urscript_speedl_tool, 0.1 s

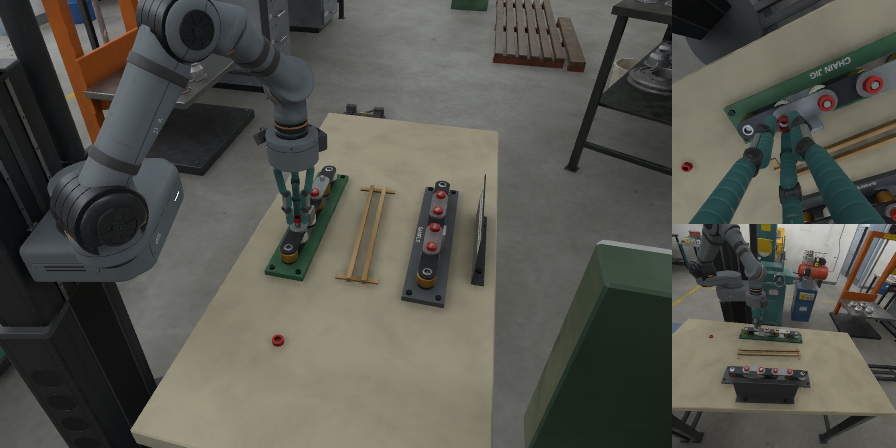R -88 642 842, 0 100 0, -7 0 100, 20. Base. Camera 1581, 0 62 78, 100 1 0

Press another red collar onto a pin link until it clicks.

speedl(in_tool([-0.001, 0.001, 0.040, 0.00, 0.00, 0.00]), a=5)
rq_move(231)
set_base([0.000, 0.000, 0.00])
